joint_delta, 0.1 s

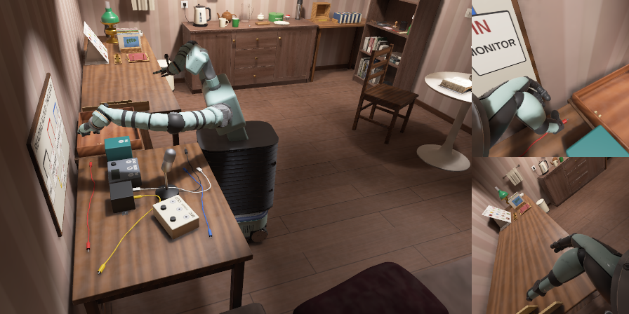R joints -9 122 58 144 155 -164 -65, 424 -362 236, 87 -32 -36, -46 -79 -40, 81, tips 13 -10 103, 18 89 104, 3 90 105. L joints 115 72 -86 59 143 -63 39, 739 284 192, -2 -57 -82, -100 -4 6, 14, tips 14 -21 90, 14 -58 92, 5 -36 62. Torso joints 95. Base. Camera 380 1756 998, -18 -82 -55, -98 19 4

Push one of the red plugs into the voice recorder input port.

R503500498501502499502500t500500500i500500500 L456446520421504516447499t500500500i500500500m500500500 B500500500
